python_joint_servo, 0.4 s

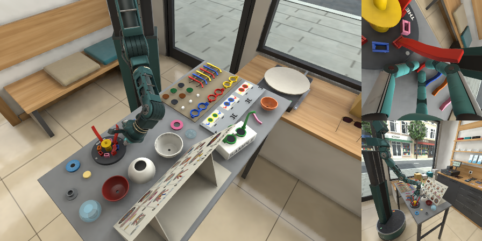R joints -14 26 48 -39 -79 -147, 430 -20 19, -52 -41 -75, -83 45 33, 17, tips 0 -16 151, 15 9 152, -15 9 152. Torso joints 826. Base. Camera 1014 160 759, -65 5 -75, 7 100 1
arm.servo_j([-0.252, 0.462, 0.832, -0.680, -1.372, -2.560])
arm.gripper.move(0.017)
arm.move_thumb(0.000, -0.016, 0.151)
arm.move_index(0.015, 0.009, 0.152)
arm.move_middle(-0.015, 0.009, 0.152)
torso.move(0.826)
base.move(0.000, 0.000, 0.000)

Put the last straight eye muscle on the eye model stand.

arm.servo_j([-0.252, 0.457, 0.836, -0.677, -1.372, -2.559])
arm.gripper.move(0.009)
arm.move_thumb(0.000, -0.014, 0.153)
arm.move_index(0.013, 0.007, 0.152)
arm.move_middle(-0.013, 0.007, 0.152)
